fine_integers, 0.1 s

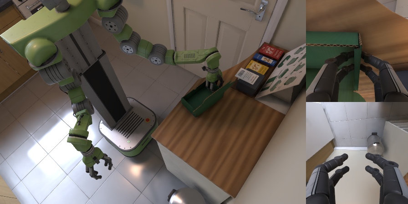R 441 -390 933, 33 -17 -93, 7 98 -16, 42, tips 18 -29 146, 18 29 147, -18 29 147, -18 -29 147. L 601 390 829, 23 -6 -97, 25 97 0, 8, tips 19 12 147, 18 -12 147, -18 -12 147, -18 12 146. Base. Camera 903 -319 1962, -42 31 -85, 76 64 -14
44081,-39011,93340,566,27918,-2423,4175,1840,-2887,14612,1842,2888,14697,-1842,2928,14687,-1842,-2869,14665,60123,39050,82892,3588,28803,-484,772,1883,1191,14704,1842,-1181,14732,-1842,-1195,14658,-1842,1195,14641,0,0,0

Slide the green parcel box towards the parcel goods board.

44048,-39036,93345,570,27917,-2410,4170,1840,-2935,14625,1842,2869,14716,-1842,2918,14611,-1842,-2884,14703,60174,39012,84114,3585,28781,-484,1213,1883,1545,14649,1842,-1579,14677,-1842,-1546,14602,-1842,1502,14581,4,-11,-1
